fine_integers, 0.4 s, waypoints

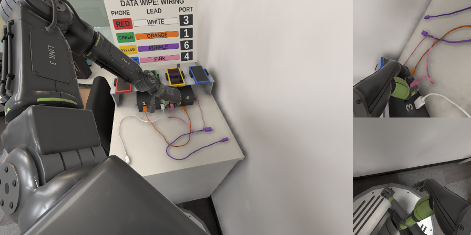R 43 -219 411, 13 57 -81, 9 -82 -57, 96, tips 15 -12 123, 21 106 124, 4 106 125, -13 107 122, -28 104 102. L 468 362 925, 23 24 -94, -67 74 3, 5, tips 16 -33 124, 16 -61 125, 6 -45 62, -10 -43 55, -22 -42 51. Base. Head 37 50. Camera 82 47 1432, 52 38 -77, 60 -80 0
4304,-21884,41119,-25241,-640,-1957,9600,1496,-1208,12305,2111,10568,12423,396,10635,12531,-1254,10672,12161,-2814,10439,10221,46849,36199,92457,-10097,26407,2080,478,1635,-3337,12426,1563,-6123,12534,638,-4506,6216,-1037,-4335,5532,-2192,-4172,5076,0,0,0,6387,8734

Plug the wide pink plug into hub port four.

4278,-21884,41125,-25241,-642,-1968,9600,1492,-1200,12307,2112,10562,12425,393,10631,12533,-1256,10666,12164,-2815,10434,10224,47009,36318,92257,-10092,26408,2083,0,1764,-4549,12048,1745,-4902,12152,632,-4465,6238,-1059,-4301,5533,-2140,-4141,5118,48,-11,0,6382,8733
